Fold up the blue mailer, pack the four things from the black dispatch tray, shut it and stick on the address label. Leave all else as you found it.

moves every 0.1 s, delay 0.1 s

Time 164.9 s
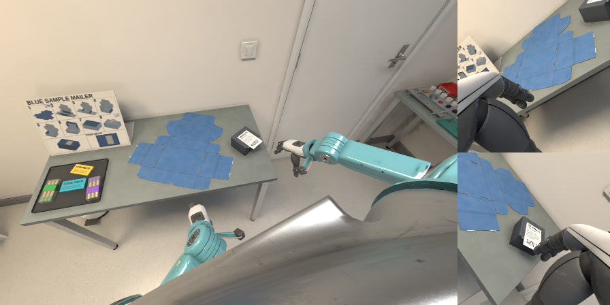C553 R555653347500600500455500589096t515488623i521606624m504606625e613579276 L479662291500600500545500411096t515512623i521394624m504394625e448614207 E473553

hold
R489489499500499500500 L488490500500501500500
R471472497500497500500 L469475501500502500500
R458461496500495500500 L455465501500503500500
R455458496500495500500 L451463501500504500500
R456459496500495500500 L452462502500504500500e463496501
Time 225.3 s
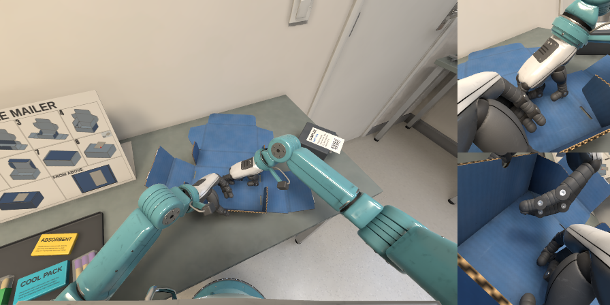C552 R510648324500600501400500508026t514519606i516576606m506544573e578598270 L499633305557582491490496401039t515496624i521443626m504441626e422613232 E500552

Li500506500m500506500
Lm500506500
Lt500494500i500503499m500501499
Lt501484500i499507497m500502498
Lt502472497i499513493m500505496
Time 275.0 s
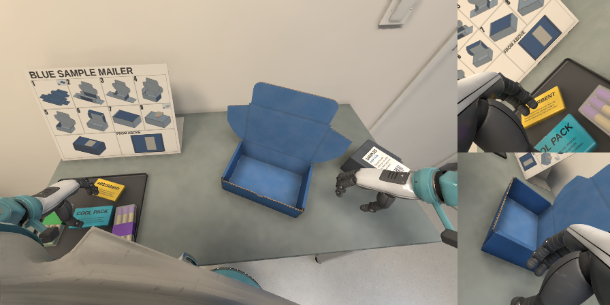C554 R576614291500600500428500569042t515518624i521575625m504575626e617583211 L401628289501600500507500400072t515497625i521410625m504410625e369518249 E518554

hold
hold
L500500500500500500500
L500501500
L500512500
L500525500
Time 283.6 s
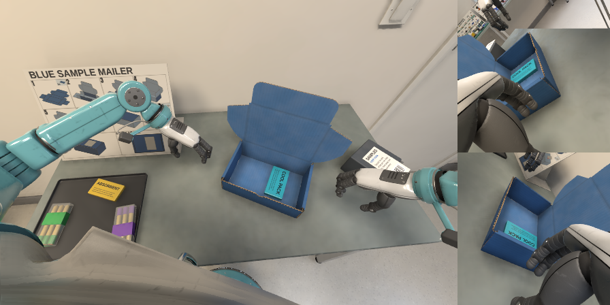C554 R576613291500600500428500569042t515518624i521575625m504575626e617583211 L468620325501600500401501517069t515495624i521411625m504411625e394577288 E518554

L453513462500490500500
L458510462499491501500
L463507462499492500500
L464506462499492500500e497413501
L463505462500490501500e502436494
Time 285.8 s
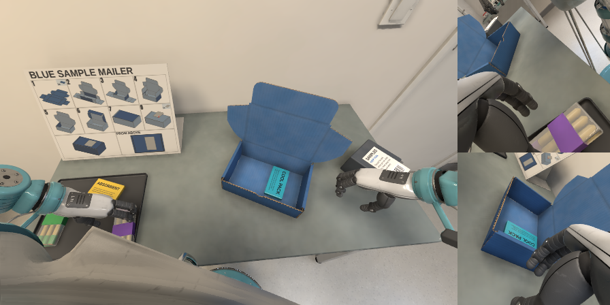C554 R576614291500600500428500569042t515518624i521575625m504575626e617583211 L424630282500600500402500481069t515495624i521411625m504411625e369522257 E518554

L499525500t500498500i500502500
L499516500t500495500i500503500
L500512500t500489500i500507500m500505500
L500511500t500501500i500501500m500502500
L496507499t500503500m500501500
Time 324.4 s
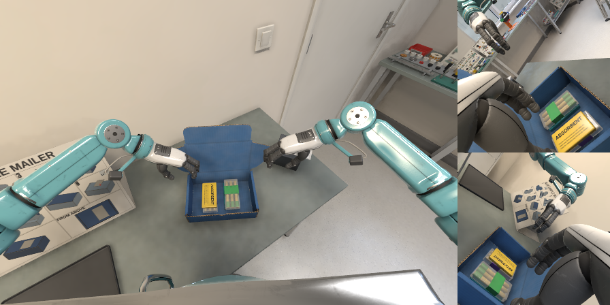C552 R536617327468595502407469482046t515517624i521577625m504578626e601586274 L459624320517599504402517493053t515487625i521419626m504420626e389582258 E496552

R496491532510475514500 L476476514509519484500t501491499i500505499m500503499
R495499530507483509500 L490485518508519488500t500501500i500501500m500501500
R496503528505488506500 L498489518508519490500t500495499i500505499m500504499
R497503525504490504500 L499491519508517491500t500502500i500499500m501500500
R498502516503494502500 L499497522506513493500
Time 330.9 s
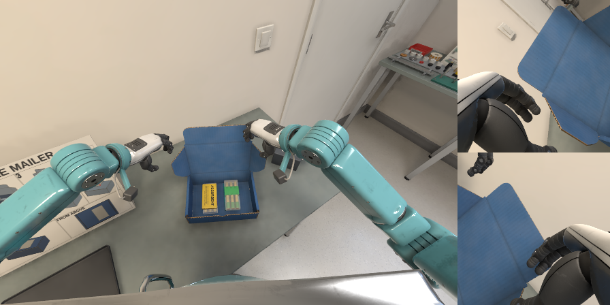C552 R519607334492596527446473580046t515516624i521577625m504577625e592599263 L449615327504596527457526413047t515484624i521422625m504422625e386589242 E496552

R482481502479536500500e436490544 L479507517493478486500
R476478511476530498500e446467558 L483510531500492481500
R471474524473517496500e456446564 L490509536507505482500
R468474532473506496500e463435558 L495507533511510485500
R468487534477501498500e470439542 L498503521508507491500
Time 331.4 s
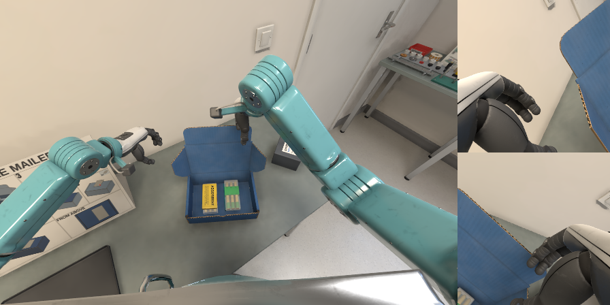C552 R507596338501599486492514599046t515516624i521577625m504577625e562590288 L442619339525594523483528406046t515484624i521422625m504422625e390593242 E496552

R470506533483500499500e477451526
R482526521491500500500e493474513 L500499501
R494536508e509495503 L500500500501500500500
R500527501e512504499
hold
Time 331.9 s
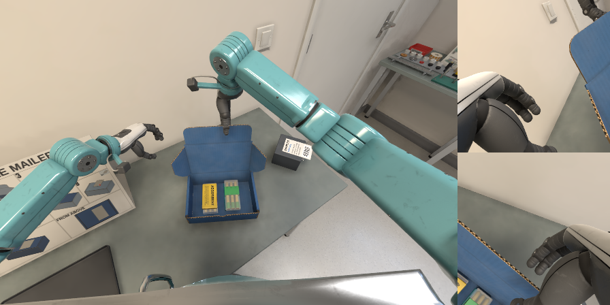C552 R497605348503594465494535593046t515516624i521577625m504577625e554569301 L441619342531591527481534408046t515484624i521422625m504422625e389591243 E496552

hold
hold
Rt500502500i500497500m500498500
Rt500505500i500495500m500496500
Rm500496500
Rt500504500i500495500m500496500
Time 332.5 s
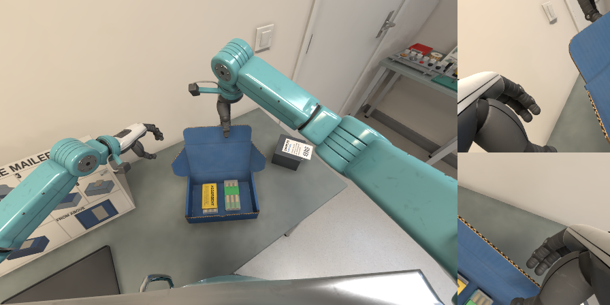C552 R497605348503594465493535594042t515518624i521575625m504575625e555569301 L441619342531591527481534408046t515484624i521422625m504422625e389592243 E496552

Rt500503500i500495500m500496500
Rt500503500i500495500m500496500
Rt500503500i500495500m500496500
Rt500503500i500495500m500496500
Rt499503500i500495500m500496500
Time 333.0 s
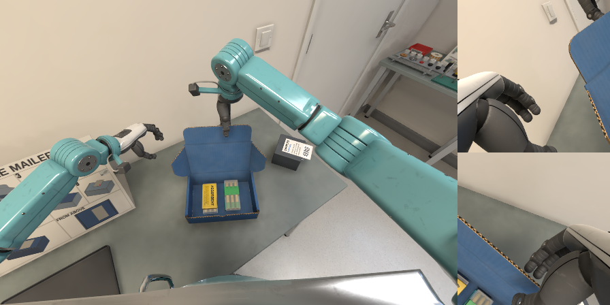C552 R497605348503594465493535594029t516523624i521566625m504569625e555570301 L441619342531591527481534408046t515484624i521422625m504422625e389592243 E496552

Rt499504500i500495500m500496500
Rt500504500i500495500m500496500
Rt500504500i500495500m500496500
Rt500504500i500495500m500496500
Rt500504500i500495500m500496500
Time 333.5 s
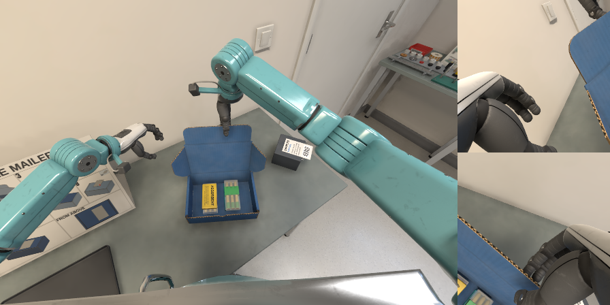C552 R497605348503594465493535594018t515528624i521560625m504563625e555570301 L441619342531591527481534408046t515484624i521422625m504422625e389592243 E496552

Rt500504500i500495500m500496500
Rt500504500i500495500m500496500
Rt500504500i500495500m500496500
Rt500504500m500496500
Rt500504500m500495500
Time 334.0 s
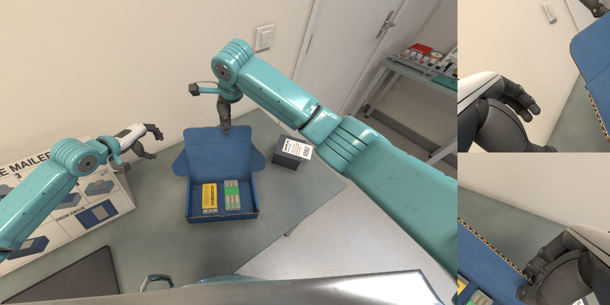C552 R497605348503594465493535594005t515534624i521552626m505557625e555570301 L441619342531591527481534408046t515484624i521422625m504422625e389592243 E496552

Rt500501500m500495500
R500500499502500500500i500498499m500498500
R501500491513500501500t500506498i499494498m500500499e522507497
R503500482525500502500t501513496i499491496m500499498e536515492
R504503477532500502500t502517494i499488495m500497498e537521487
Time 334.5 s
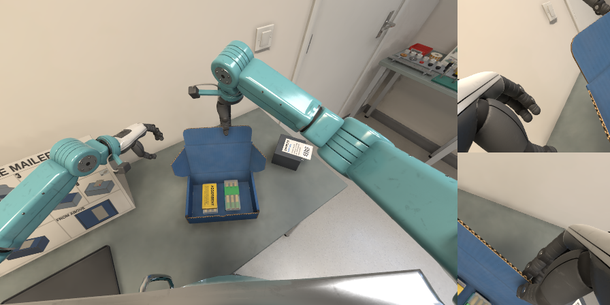C552 R497605347502596473493527596002t515535624i521551626m505553625e559571300 L441619342531591527481534408046t515484624i521422625m504422625e389592243 E496552

R503506477535500503500t501515495e531525483
R502510478536500503500i498488495e524530477
R502514479536500502500
R502520480536500502500t501512496
R502524483536500502500t501512496
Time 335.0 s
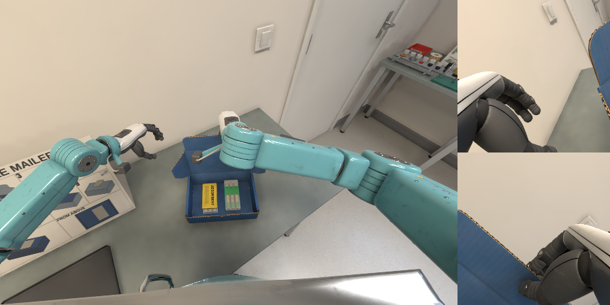C552 R498606338496590544494456590000t515540623i520552626m504553625e575587289 L441619343531591527481534408046t515484624i521422625m504422625e389592243 E496552

R502527487537500502500e504524477
R502529489537500501500e496521481
R502531492537501501500e487520482
R502531496536501502500e477519484
R501526498533500502500e472517485
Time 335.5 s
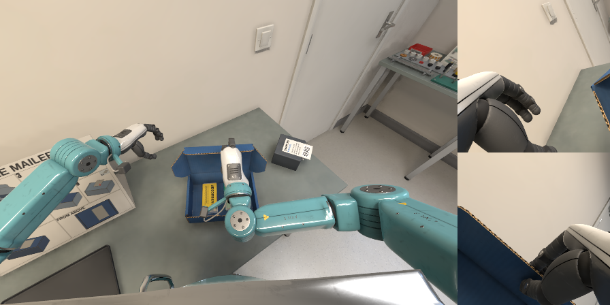C552 R499614333493547588497412547000t515541623i520554626m504555625e574595280 L441619342531591527481534408046t515484624i521422625m504422625e389592243 E496552

R501521500529500501500e470517482
R501514501518500500500e478512485
R501508501
R501504501
hold
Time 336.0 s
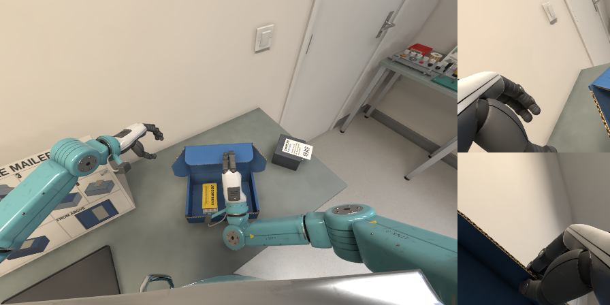C552 R498620332492507599500400507000t515540623i520554626m504555625e562602273 L441619342531591527481534408046t515484624i521422625m504422625e389592243 E496552

R500500501500500500500
hold
R500501501t502513495i500486495m500496498
hold
Rt502512495i500487495 Lt500501500i500499500m500499500
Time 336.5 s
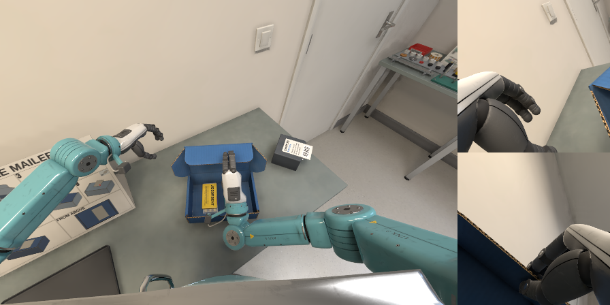C552 R498620332491507599501400507000t515540623i520553626m504554625e562602273 L441619342531591527481534408046t515484624i521422625m504422625e389592243 E496552

Rt500506498i499494498m500498499 Lt500507500i500494500m500494500
Rt499500500i499500500m501500500 Lt500510500i500491500m500491500
Rt500499500i499501500m500501500
Rt500498500i499501500m500502500
Rt500497500i499504500m500502499
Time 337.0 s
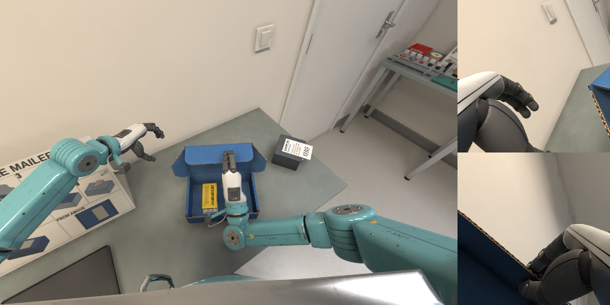C552 R498620332491507599501400507002t515539624i521555627m504557626e562602273 L441619342531591527481534408064t515493624i521414625m504414625e389592243 E496552

Rt500496500i499504500m500503500
Rt500490501i500513498m500508500
Rt500485501i500517496m500514500
Rt500481501i501525493m500514499
Rt500480500i501529493m500517499
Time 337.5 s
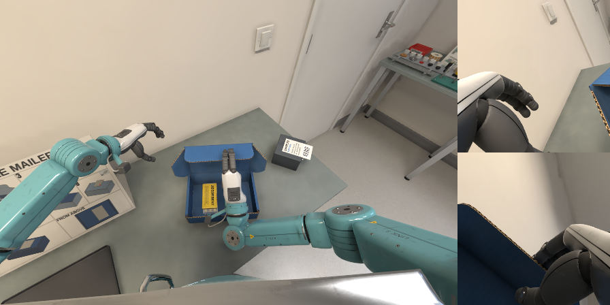C552 R498620332491507599500400507027t515527624i520569625m504569626e562602273 L441619342531591527481534408065t515493624i521414625m504413625e389592243 E496552

Rt500481500i501526496m500522498
Rt500488499i500508502m500521497
Rt500494500i500496505m500516498
Rm500501501
Ri500492503m500493502
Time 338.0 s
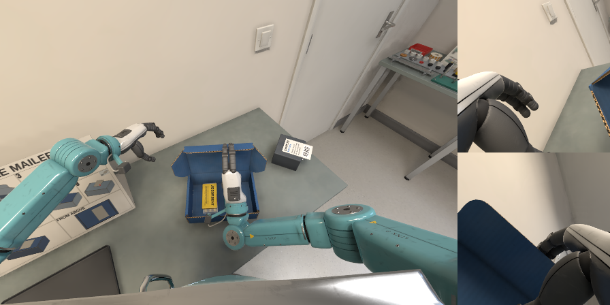C552 R498620332492507599500400507072t515506624i521591625m504597623e562602273 L441619342531591527481534408065t515493624i521414625m504413625e389592243 E496552

Ri500493501m500491502
R508500489495503499500i500494501m500494501e515505491 L501500499
R520498472487506499500e534508481 L501500497
R535496467480507499500e547503480 L502500496
R548496478474506500500i500498500e557493485
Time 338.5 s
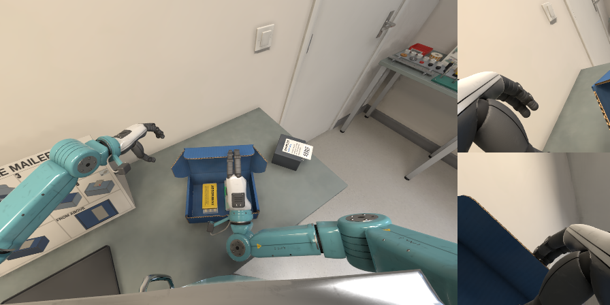C552 R504620325497520598500402520065t515506625i521585626m504587625e569604269 L442619342531591527481534408065t515493624i521414625m504413625e389592242 E496552

R557498494470504501500e563482490
R560499505467502501500e566471494
R555498518467496501500i500499499e566456500
R544496533467486502500i500502499e564439507
R531496544469478504500e555431509
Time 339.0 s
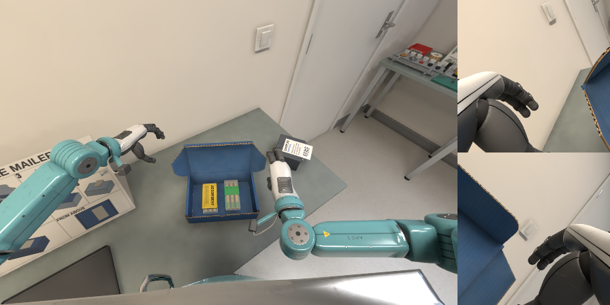C552 R535621328494575566496434575064t515507625i521584625m504587625e609584266 L442619341531591527481534408065t515494624i521414625m504413625e389592242 E496552

R520496547472474507500i500503500e538436509
R514495546476475508500
R510495539481479507500i500501500
R507495529487485506500
R504496516
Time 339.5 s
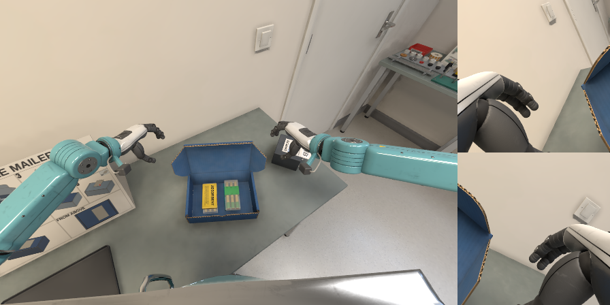C552 R541620346468591526470464588065t515507625i521587625m504587625e619562271 L442619341531591527481534408065t515494624i521414625m504413625e389592242 E496552

R501498506498498501500
hold
hold
R488509501 L512507503
R475515501 L524514505
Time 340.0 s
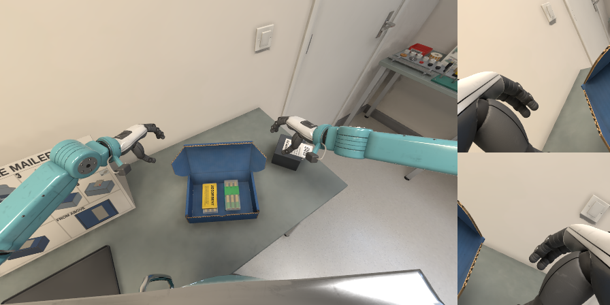C552 R541619349465591522467466588065t515507625i521587625m504587625e619557275 L442619342531591527481534408065t515494624i521414625m504413625e389592242 E496552

R472516499499500499500 L528515505499500501500
R475512495498500499500 L526512501497501501500
R478505490495500498500 L523506494495501501500
R481501486493499497500 L521502489493501502500
R482499486495497497500e492491512 L521499489495503502500
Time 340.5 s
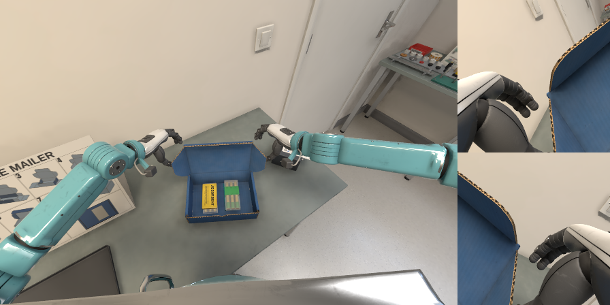C552 R527625345468593515466473590065t515507625i521587625m504587625e611563282 L457625340530593520479527406065t515494624i521414625m504413625e399599247 E496552

R481499488498495498500 L522498491497505502500
R479498490501495499500 L523498492500505501500
R479498489503495501500t501500500 L522499492503505500500
R487502482506493502500t502500500 L516503484507507499500t502499500
R495507474509490503500 L509507476509510498500
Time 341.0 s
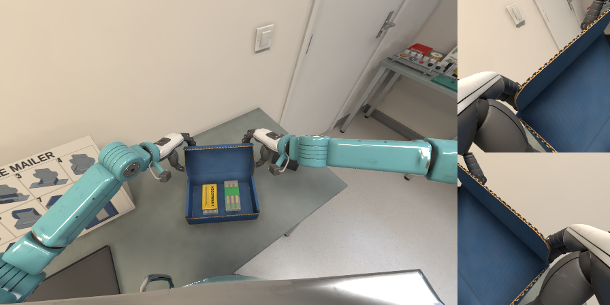C552 R517625338467593515456471585066t514506624i521587625m504587625e608565283 L468625335530593520469529410066t513494624i521413625m504413625e402601246 E496552

R499511471510489503500 L505511471509511498500t503499500
R499513472508489502500t503500500 L504513472508511499500
R499517475505490501500 L504517475505510500500t503499500
R500521478502491499500 L504521478502509501500
R501525481t502501500 L502524482500505501500
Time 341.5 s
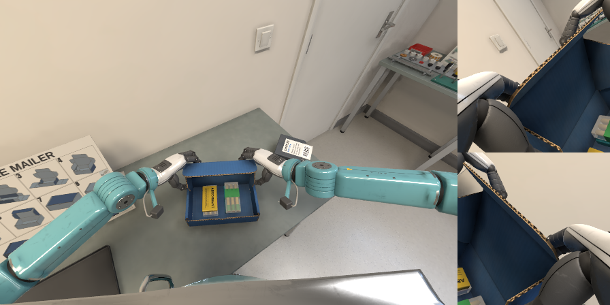C552 R516632326461590520443460572067t515506624i521588625m504587625e612572275 L470631322535590525454540420066t515493624i521413625m504413625e395599237 E496552

R502526484499499499500i500498501e499513491 L500526484498501501500i500501501
R504527487498505500500 L498528486498495500500
R505527490498509501500t501501500 L497527489498491498500
R504517494498507501500i500497500 L497517494499493498500
R502507498499503501500t500502500i500499500 L498507498i500504500
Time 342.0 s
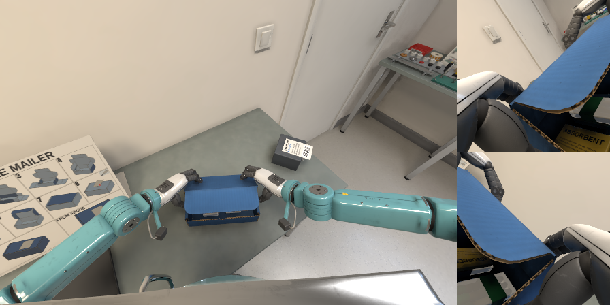C552 R518645318462591519447462576067t516506624i521589626m504587625e611581267 L470644315535590524458538418066t516493624i521411626m504413625e397602228 E496552

Rt500506500i499497500m500498500
Rt500508500 Li499505500
R500500500t500507500 L501500500500501500500t500502500i499502500m500498500
Rt500503500 L502500501504507499500
R502498501t500497500i500499500m500502500 L502501502509514499500
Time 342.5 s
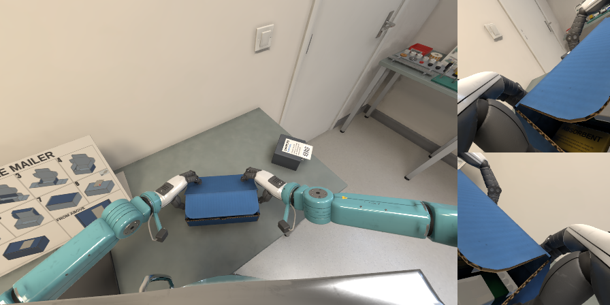C552 R518645318462590520448462576062t515511624i521589626m504586625e611582266 L470645315536590525458539418068t516495624i521412625m504412625e398602227 E496552

R516486504498502499500t501494500m500503500 L501501503511517498500
R530471506497504499500t501494500 L501501503510516497500
R521458503492509500500 L498502502509512496500
R500451496486515500500i500501500 L496503500509507494500t500499501i501501500
R476460486488513499500e490489524 L495505498508502492500
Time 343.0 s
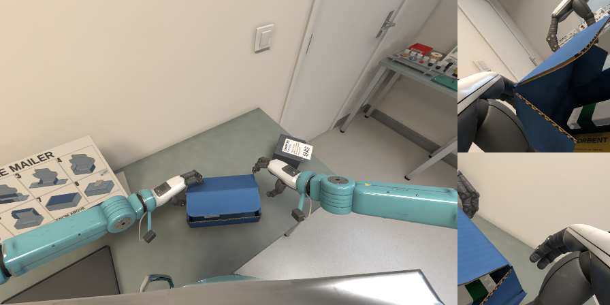C552 R526629319465592514460471587069t515505624i521589626m504589625e618569268 L470645316549581532443558442069t516496624i520412625m504411625e385587246 E496552

R457476478493506498500e474510528 L496505497507498492500
R448491474e463526526 L498505498504497494500
R448500473e457532521 Lt498502499
R461504478e465527512 L501505500t498504499
R476504487e477517506 Lt497504499
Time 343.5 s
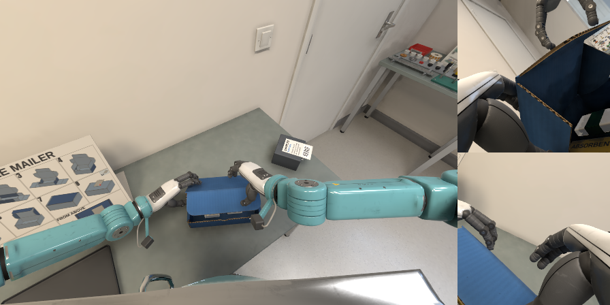C552 R503624306467594510464477590070t515504624i521589626m504589625e601580280 L469646316554574539450566444066t517492625i521411625m504411625e386588244 E496552

R489503494 L502504500t497505499
Lt497506499
Lt496506499
Lt496506500
Lt496506500
Lt496506500
Lt496507500
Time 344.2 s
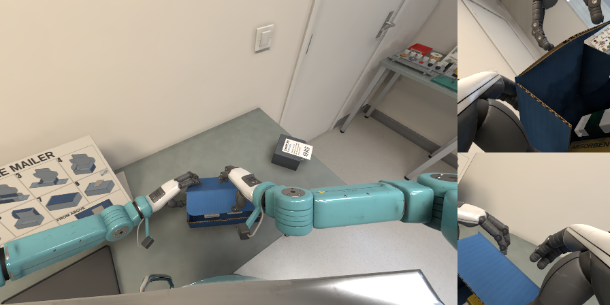C552 R500624305467594510464477590070t515504624i521589626m504589625e598582280 L469645316555574539450566444067t516494624i521412625m504411625e386588244 E496552

hold
Li501500501
Lt495508499
hold
Li500501500
R501504501504500500500 Lt495509499
R503512499515498501500
R504519499522497501500
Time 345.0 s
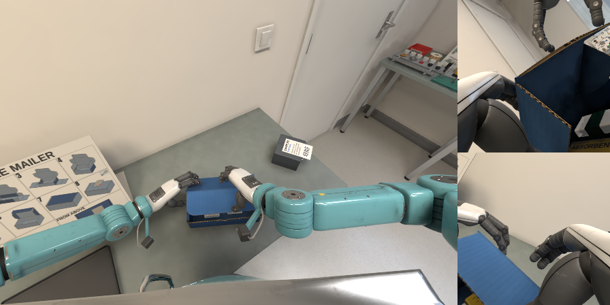C552 R500625305466593515464473589070t516504624i521589626m504589625e598583280 L469645316555574539450566444068t516494624i522411626m504411625e386588244 E496552

R502523503520497501500 Lt495509499i500501499
R500525509510498500500t499500500e498508493
R499524517494500498500t498501500
R498521524482503496500 Lt496510499i500499500
R499519525477505495500t497501500
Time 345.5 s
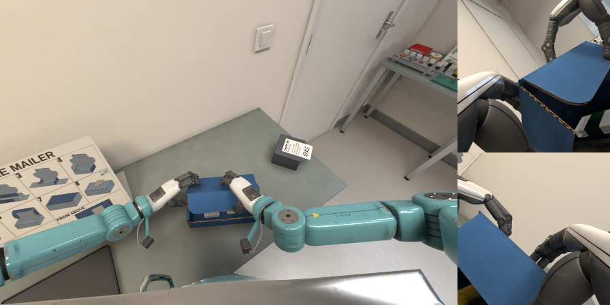C552 R500638311468592522461466586070t516504624i521589626m504589625e597587277 L469645316555574539450566444068t515494625i521412625m504411625e385588245 E496552

R500518520480509493500
R502517509491516490500t497502500e475505512
R503517499502520487500
R504517491509521486500 Lt496510498
R504515488511518488500t500506501i500496501m499497500 Lt496511498
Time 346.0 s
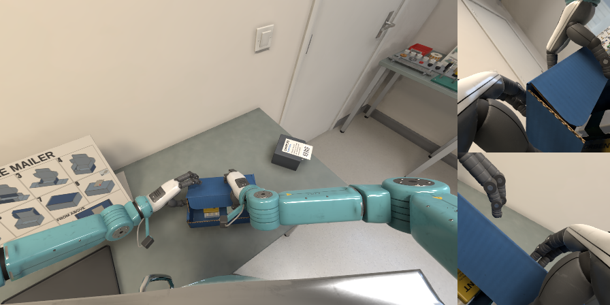C552 R501645315486598515481482596074t514502624i521591625m505592625e587588282 L469645316555574539450566444068t515494625i521411625m504411625e386588244 E496552

R504512488507510493500t502508501i500493501m499493500
R503509490
R502506493500501499500i499492500
R501504496
hold
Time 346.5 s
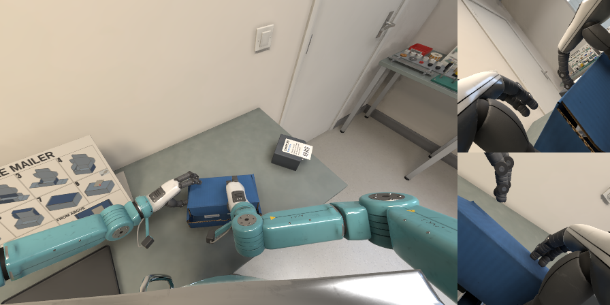C552 R503649311497596527491473596073t516505625i522592625m504593625e579596277 L469645316555574539450566444069t515495624i521411625m504411625e386588244 E496552

hold
R500505496487500498500m500494500 Lt496509498
R498508494476500497500e497492510
R498509496473500498500e496491512 Lt497508498
R498509498475500498500t500508500m500492500e496493510 Lt497507499
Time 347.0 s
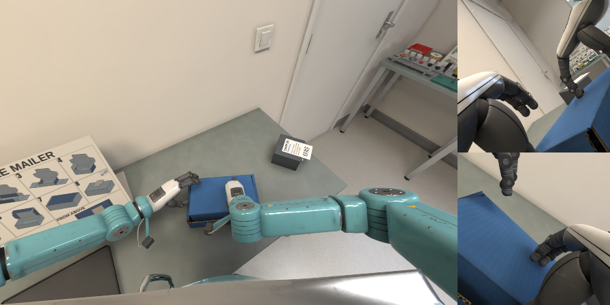C552 R502650310500600507491493599074t516503625i521590625m504595625e578595280 L469646316555574539450566444069t515495623i521411625m504411625e386588245 E496552

R499508499483500499500e497496506 Lt497506499
R499503500t499495499i500505500m501500500 Lt498505499
Rm501502501
R500500501500500500500i501508500 L500500501500500500500
Rm500501501
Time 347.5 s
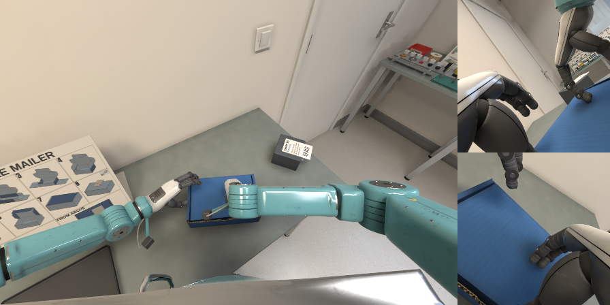C552 R502651309501599489492511599071t515504624i521590626m504590625e577592283 L469646316554575539450566444069t514495622i521411625m504411625e385588244 E496552

Ri501505499m500502500
Ri500499500 Lt500500501
Lt501498501
R500502500 Lt501497501
R499504498499499500500m500502500 Lt502496500
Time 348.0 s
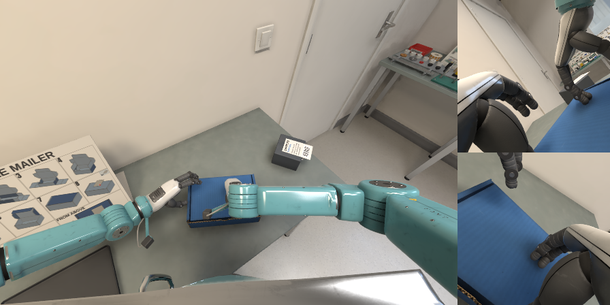C552 R502651309501599489492511599073t515503624i521592625m504591625e577592282 L469646316554574539450566444070t514497623i521411625m504411625e386588244 E496552

R499506497498499500500i500499500 Lt501497501
hold
R500506497i500498500 Lt502498501
Rm500502501 Lt502498501
hold
R501505496498500504500i501497500 L503499501498501503500
R505502494500500516500 L510494505494505511500
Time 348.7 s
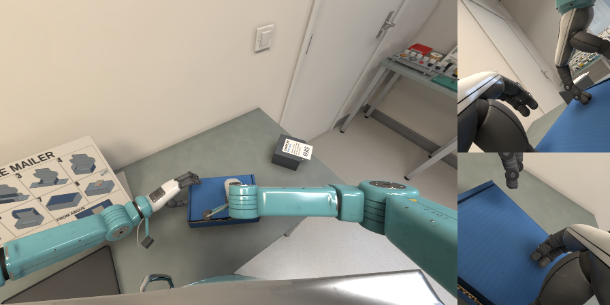C552 R502652309501599490491510599074t515503624i520592625m504591625e577592282 L469645316554574539450566444069t514495624i521411625m504411625e386588244 E496552

R509500493503501527500m501501501 L517491509490509520500t502498500
R511499492506501532500i500501500 L522496511486512526500t501499500
R510500491510500530500 L524504511484514529500t500501500
R507504491519499521500m500498500e526509458 L523509512485514531500e533478562
R504509491524499512500e510515459 L520512510486512528500
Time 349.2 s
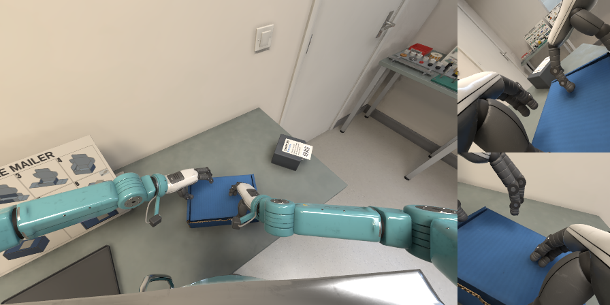C552 R505651306456590503491493599074t515503624i521591625m504593626e599595263 L478646320522597511419525447068t516494625i521411625m504411625e393578269 E496552

R501510492522499506500e500516466 L512515505491508518500
R500508496516500503500 L504517502496503508500
R499504502508500501500 L500514500
R498501508 L500508500500500500500
R499500511 Lm500499501
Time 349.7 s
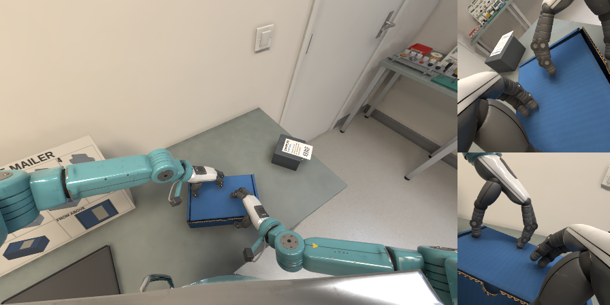C552 R505654305449582527491465593073t515503624i521591625m504591626e599600253 L482652322500600499411500454068t516495625i521411625m504412624e403577277 E496552

R499500511
R499500512
R499500512t499504501 Lm500497502
R500501509t499505501
R500499504t499507501
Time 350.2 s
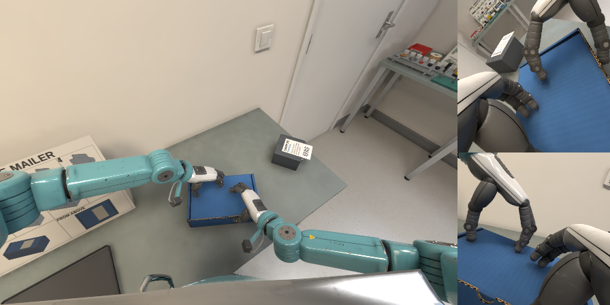C552 R504654310449582526491465593078t516498624i521591625m504591626e597600256 L482652322501600501411501454068t516495625i521411625m504412625e403577277 E496552

R501495494497501500500t499510501 Lm501497501
R502490487492501499500t499511501 Lm501496501
R501485491487500499500t500509501e509487515
R500484498485500499500t500501500
R500490502490500499500t500497500 Lm501496502
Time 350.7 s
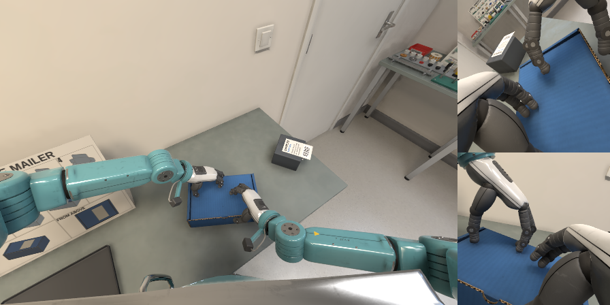C552 R505650306450585517492475597070t515506625i521591625m504591626e600597259 L481652322501600501411501454068t516495625i521411625m504412625e403577277 E496552

L500505498m501495502
hold
Rt500498500
R502495502t500501500i500495501m500497500 L499500498t499497500i500504500m500502501
R506475505501500498500t500507500i500490501m500491500 L497478499498502501500t499492500i500510500m500509500
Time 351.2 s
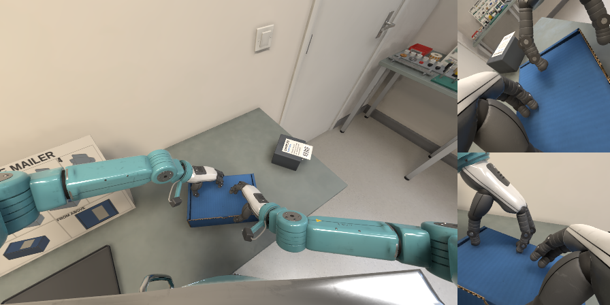C552 R505648306450586510491484598073t515503625i521591625m504591626e601595262 L482652322501600501411501454068t516495625i521411625m504412625e403577277 E496552

R513456510504500495500t501510500i500487500m500488500 L494454502499504501500t500489500i500513500m500512499
R523453517507499491500t500510500m500488500e519473515 L487442506500506500500t500489500i500512500m500512499
R532460524509499489500t500509500i500490500m500488500e521469514 L481443508499509500500t500490500i500512500m500513500
R536464527510500487500t500509500i500495500m500494500 L479444510499510500500t500490500i500512500m500512500
R538465528510500487500t500509500i500495500m500494500 L480446510500510500500t500490500i500507500m500510500
